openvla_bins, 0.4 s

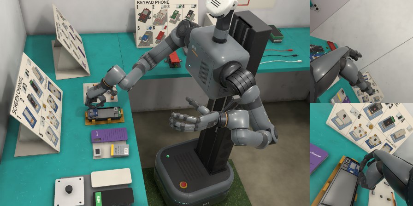R -296 19 1587, -6 73 68, -100 0 -8, 0, tips 17 35 108, 25 55 109, 6 45 65, -13 42 58. L 97 19 1144, -85 -45 26, 50 -56 67, 96, tips 17 13 122, 29 -106 124, 6 -107 125, -18 -107 121. Base. Camera 1164, 7 -73 -68

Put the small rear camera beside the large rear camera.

127 155 110 129 125 128 0 128 128 128 128 128 128 128 128 128 128 128 128 128 128 128 128 128 128 255 128 128 128 128 128 128 128 128 128 128 128 128 128 128 128
